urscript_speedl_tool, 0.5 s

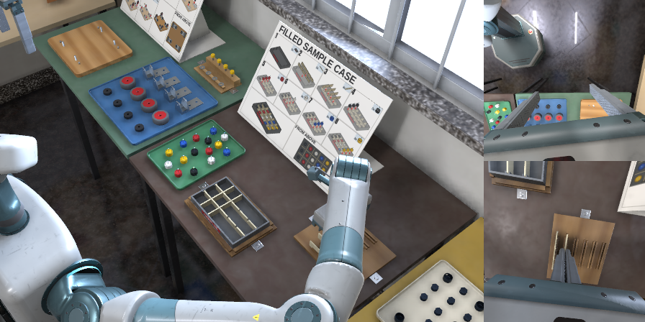R 208 1053 691, -1 100 1, 80 0 60, 2. L -605 816 1198, 0 100 0, -70 0 71, 128. Base. Camera 1093, 0 74 68, 100 1 0

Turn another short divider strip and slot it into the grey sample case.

speedl(in_tool([0.149, -0.080, -0.054, 0.00, 0.00, -1.06]), a=5) # right
rq_move(255) # right
speedl(in_tool([0.000, 0.000, 0.000, 0.00, 0.00, 0.00]), a=5) # left
rq_move(0) # left
set_base([0.000, 0.000, 0.000])
